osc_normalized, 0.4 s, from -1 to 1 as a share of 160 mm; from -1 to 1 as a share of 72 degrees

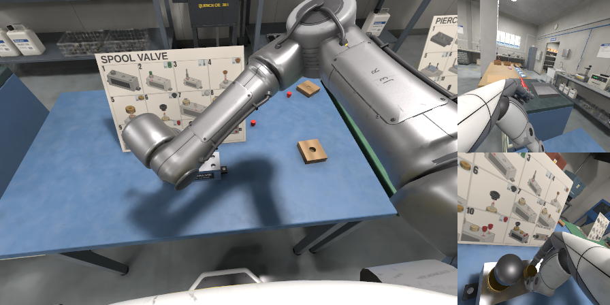R 475 57 81, 0 0 -100, 79 -61 0, 13, tips 15 29 134, 17 68 135, 7 49 68, -11 46 60. L 412 514 330, 75 6 -66, -7 -98 -18, 104, tips 9 10 133, 25 -112 135, 6 -113 135, -11 -113 131. Base. Head -6 54. Camera 126 -4 578, 58 -6 -81, -10 -100 0

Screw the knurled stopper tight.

[0.003, 0.002, 0.000, -0.001, 0.001, 0.160, 0.74, -0.012, -0.119, 0.031, -0.012, 0.092, 0.026, 0.000, 0.000, 0.000, 0.000, 0.000, 0.000, 0.000, 0.000, 0.000, 0.000, 0.000, 0.000, -1.00, 0.000, 0.000, 0.000, 0.000, 0.000, 0.000, 0.000, 0.000, 0.000, 0.000, 0.000, 0.000, 0.000, 0.000, 0.000, 0.000, 0.000]
